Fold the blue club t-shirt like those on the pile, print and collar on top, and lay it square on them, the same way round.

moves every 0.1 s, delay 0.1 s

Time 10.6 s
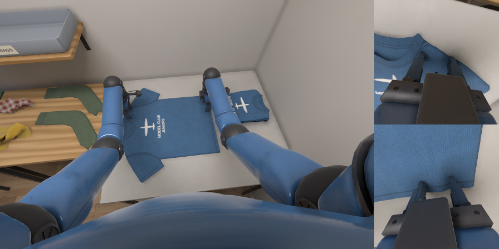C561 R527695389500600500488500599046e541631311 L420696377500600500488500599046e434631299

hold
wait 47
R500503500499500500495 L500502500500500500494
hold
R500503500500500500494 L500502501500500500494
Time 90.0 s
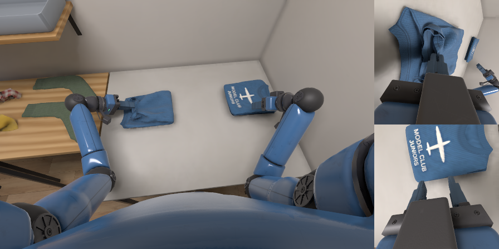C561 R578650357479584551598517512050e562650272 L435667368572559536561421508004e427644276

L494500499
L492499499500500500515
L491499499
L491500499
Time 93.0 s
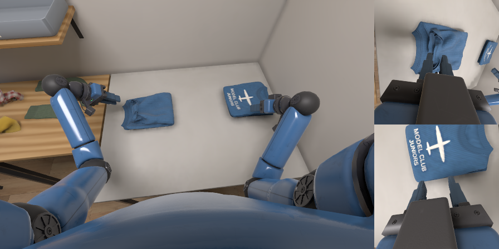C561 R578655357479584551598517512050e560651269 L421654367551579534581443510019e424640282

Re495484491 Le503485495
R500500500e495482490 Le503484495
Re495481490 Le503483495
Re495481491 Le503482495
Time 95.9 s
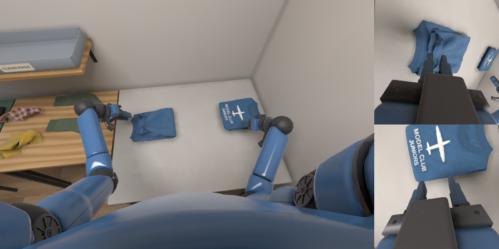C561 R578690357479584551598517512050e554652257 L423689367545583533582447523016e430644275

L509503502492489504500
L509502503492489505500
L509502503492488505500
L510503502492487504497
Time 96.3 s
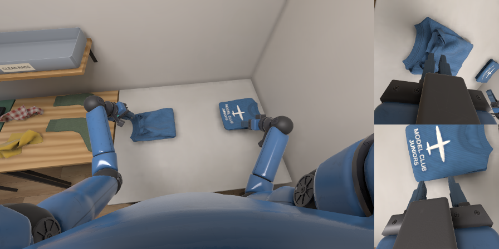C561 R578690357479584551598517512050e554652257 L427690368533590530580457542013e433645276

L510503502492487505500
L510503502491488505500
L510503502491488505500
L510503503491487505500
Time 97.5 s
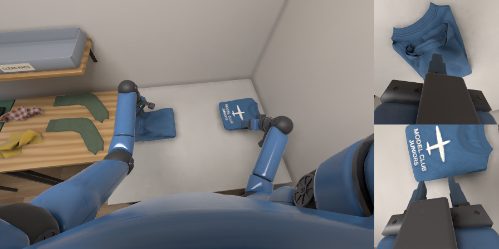C561 R578689357479584551598517512050e554652257 L440695371502600502546497589000e442638290

L506502502495492503500
L506503501496494502500
L503510500498497501500
L501519500
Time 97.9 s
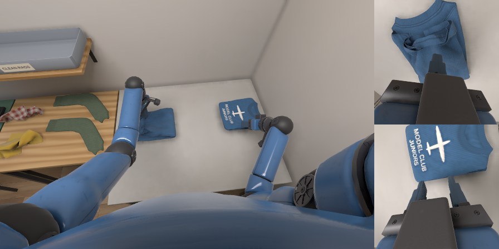C561 R578690357479584551598517512050e554652257 L443696372498600494536506593000e445634296

L501521500500500500500
L501519500
L501517500
L501516500
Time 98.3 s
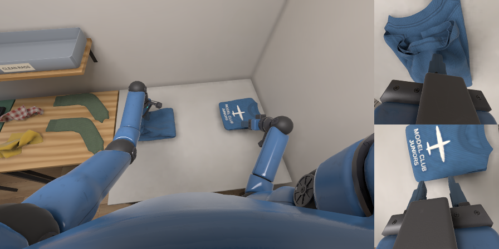C561 R578689357479584551598517512050e554652257 L443704372498600493535507594000e445633297

L501514500
L500511500
L500509500
L500508500
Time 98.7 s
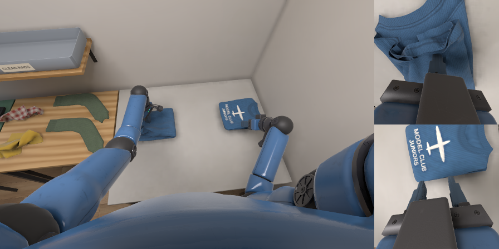C561 R578689357479584551598517512050e554652257 L444711372498600493535507593000e445632299

hold
hold
L500501500
hold
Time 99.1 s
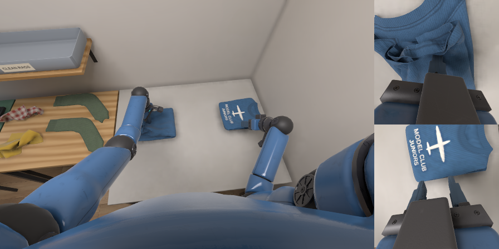C561 R578689357479584551598517512050e554652257 L444713372498600494535507594000e445631300

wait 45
L500501499500500500513
hold
L499501498500500500523
L498501496
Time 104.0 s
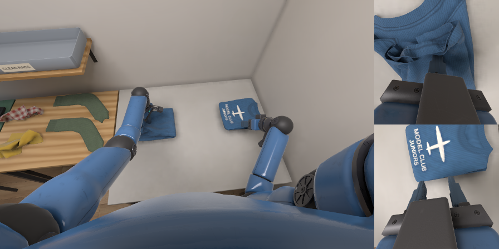C561 R578689357479584551598517512050e554652257 L444713372498600494535507594003e445631300

L498501493500500500523
L498501493
L498501494500500500510
L498501494
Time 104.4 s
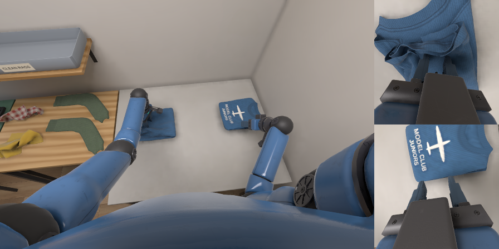C561 R578689357479584551598517512050e554652257 L443712370498600494535506594040e445633297

L498501494499500500511
L497502493
L497501494500500500510
L497501493
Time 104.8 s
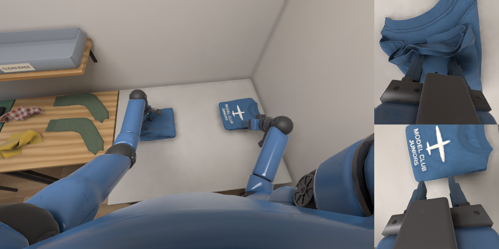C561 R578689357479584551598517512050e554652257 L442712368498600494535507594060e444635294

L498501494499500500510
L498501494499500500500
L498501494500500500511
L497502493
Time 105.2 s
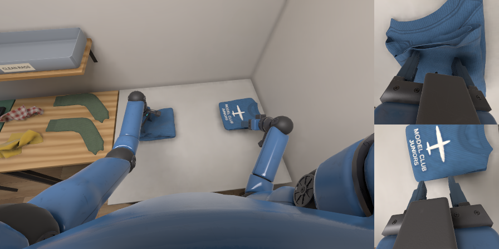C561 R578689357479584551598517512050e554652257 L441712366498600494535506594079e444637291

L498501494499500500510
L498501493
L498501494
L498501494
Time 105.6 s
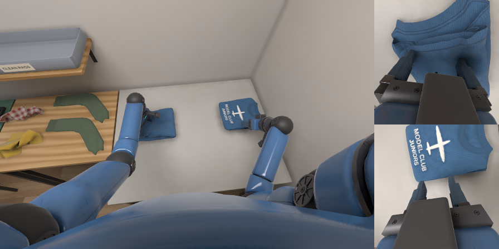C561 R578689357479584551598517512050e554652257 L440712363498600494535506594093e444639289

L498501495
hold
hold
L499501498
hold
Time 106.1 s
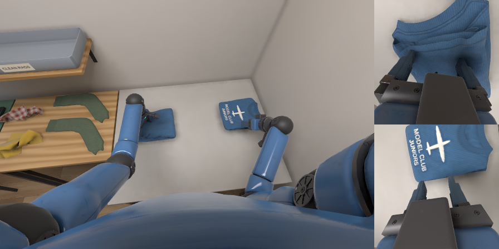C561 R578689357479584551598517512050e554652257 L440712362498600494535506594093e443640287

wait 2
L499496499
L499490499
L500483499
L500479500500499500490
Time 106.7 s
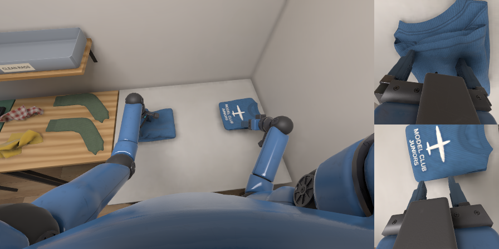C561 R578689357479584551598517512050e554652257 L440710362498600493535507594093e443640286

L501485501501494501488
L502493501502488501477
L502496501502485500500
L502496502502485500465
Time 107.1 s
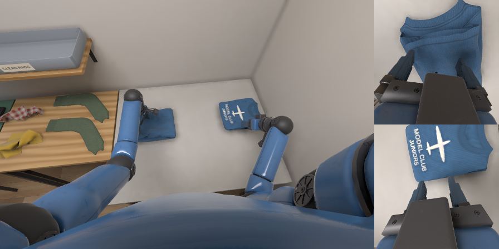C561 R578689357479584551598517512050e554652257 L440704362498600495526505597093e444641285

L502496502502485500500
L502497501502485500479
L502497501503485500500
L502496502503485500488
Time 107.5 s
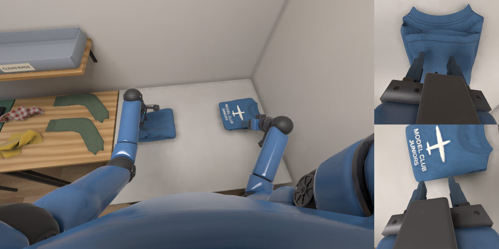C561 R578689357479584551598517512050e554652257 L441702363499600497502503600046e444642284

L502496502502486500500
L502496502502486501489
L502496502502485501500
L502497501502485500488
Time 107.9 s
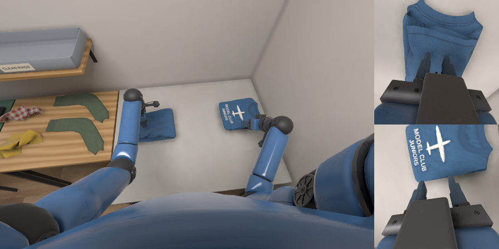C561 R578689357479584551598517512050e554652257 L442701364498600501480498598023e444642283

L502497501503485500500
L502496502503485500489
L502496502502485500500
L502496502502486500500
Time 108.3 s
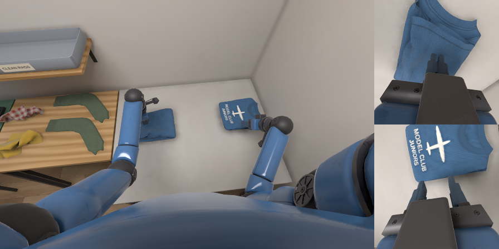C561 R578689357479584551598517512050e554652257 L443699364497600505458495590000e445643282

L502498501502492500500
L501499500
L500500500500500500500
hold
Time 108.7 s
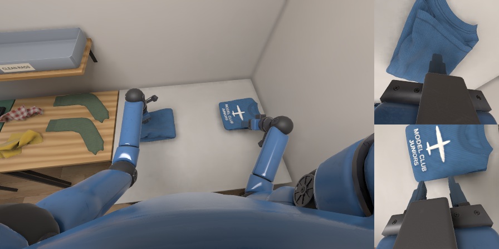C561 R578689357479584551598517512050e554652257 L443698365497600507446493584000e445643281

R499500500 L499499499500500500510
R492501502499500502500 L497496496501501501500
R484503503498499504500 L494494492503503501521
R478504503498499505500 L492493488504503501500
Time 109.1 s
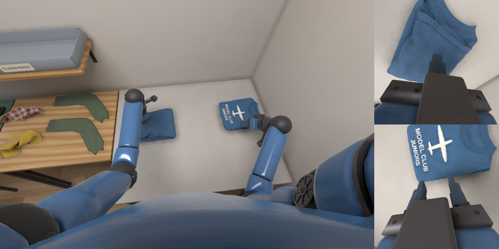C561 R576690358477584550597519512050e554652257 L442697364496600508447491584005e445644280

R475504503497499505500 L490491486504503501520
R473504504497498505500 L489490484505504501500
R471504505497498506500 L489489484506505501510
R468506505496498507500 L488489483506505502500
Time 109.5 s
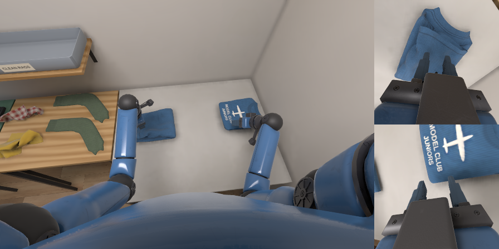C561 R565692360470584545595527513050e554652259 L438693357495599515452484586039e444647271

R466506506496498507500 L487488482506504502510
R465506506496498508500 L487488482506505501500
R464505506496498508500 L487488482506505501511
R463506506496498508500 L487488482506505502500
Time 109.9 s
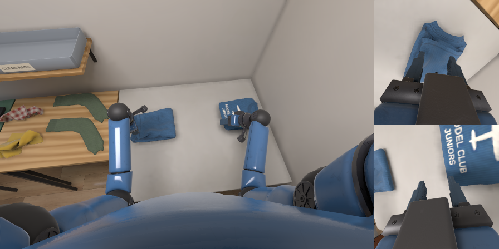C561 R549695362459582539591539513050e554652262 L432688350495597525459475588059e443651259

R462507506496498508500 L487488482506505502510
R462506506495498508500 L488489483506504501500
R462506506495498508500 L488489484505504501511
R462506507496498508500 L489490485505504502500
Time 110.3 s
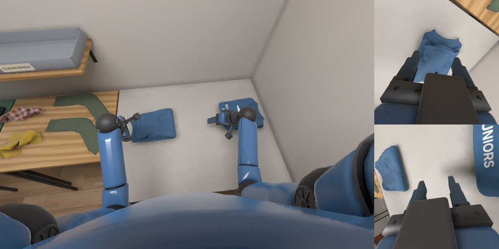C561 R532698365448580532585550513050e554652266 L427683342495594535466466588080e444652248

R462507507496498509500 L490491486505504502510
R463506507496498508500 L492492488504503501500
R464506506496498508500 L493493490503502500500
R465506506496498508500
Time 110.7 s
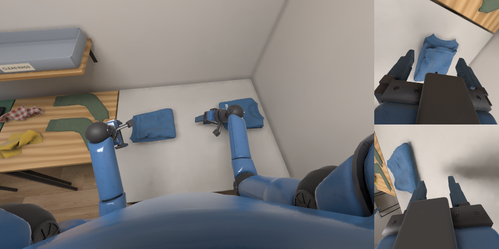C561 R515701369438574525578561512050e552650273 L423679336495591541472459587094e445653240

R466506505496498507500
R468505505496498507500 L500500500
R470504505497499507500
R473504505497499506500
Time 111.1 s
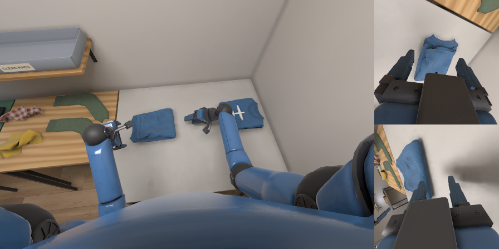C561 R501704371429568519570570510050e550648281 L422678335495591542472459587094e446653238

R475504504497498505500
R478503504498499504500
R482503503498499504500
R490502501
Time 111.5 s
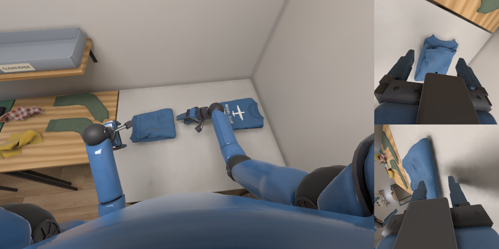C561 R490706373424564515565576508050e547645288 L422678335495591542472459587094e446653238

R497500500
hold
hold
R493502499500499500500
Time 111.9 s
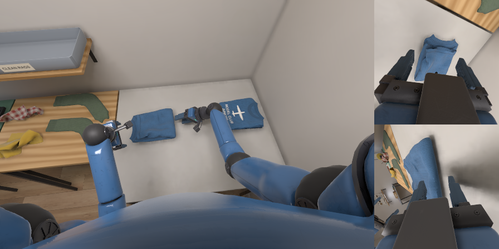C561 R488706373423563514564577508050e546645290 L422678335495591542472459587094e446653238

R486505498500498500500
R483505498500497500500
R484505498500497500500
R485503497
